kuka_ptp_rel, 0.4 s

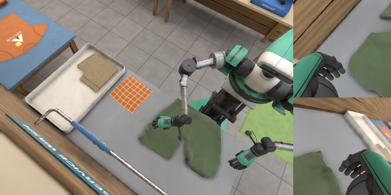R joints 94 39 -98 81 -134 87 -79, 635 -279 127, 8 -9 -99, 59 -80 12, 50, tips 15 15 124, 21 79 126, 4 79 125, -13 80 122, -28 82 110. L joints 98 70 -97 128 54 -61 58, 478 190 160, 5 0 -100, -98 17 -5, 51, tips 15 -14 125, 21 -80 125, 4 -80 126, -13 -81 122, -28 -83 109. Torso joints 256. Base. Camera 938 -213 1234, -34 -23 -91, -67 74 6

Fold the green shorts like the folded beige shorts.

R: PTP_REL {A1 0.87, A2 1.33, A3 1.49, A4 9.50, A5 2.61, A6 6.15, A7 4.58}
R: GRIP(51.5)
R: SET_little({little_x -0.1, little_y 1.0, little_z 0.0})
L: PTP_REL {A1 -0.67, A2 -0.71, A3 -0.02, A4 -4.53, A5 5.77, A6 6.19, A7 -12.10}
L: GRIP(52.0)
